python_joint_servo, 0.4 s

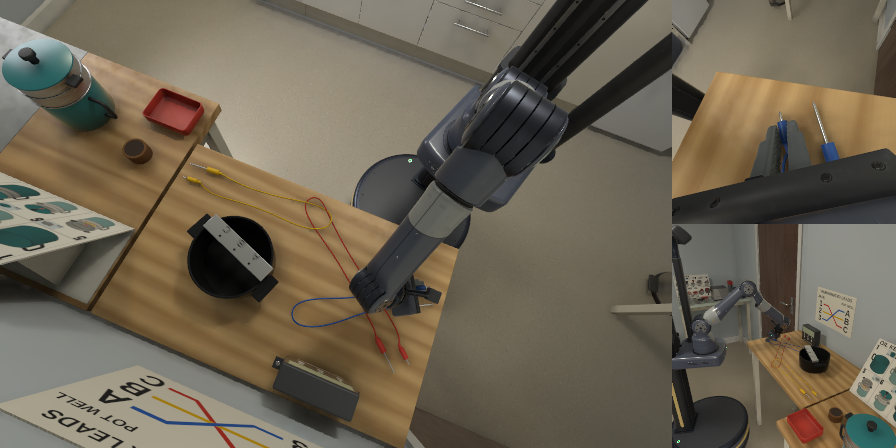R joints -4 58 73 29 82 32, 474 136 17, -50 44 -74, 66 75 0, 11. Torso joints 498. Base. Camera 696 -11 751, -27 -14 -95, -67 74 7
arm.servo_j([-0.071, 1.020, 1.273, 0.499, 1.431, 0.564])
arm.gripper.move(0.011)
torso.move(0.498)
base.move(0.000, 0.000, 0.000)

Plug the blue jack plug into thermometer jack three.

arm.servo_j([-0.030, 0.827, 1.376, 0.545, 1.313, 0.717])
arm.gripper.move(0.000)
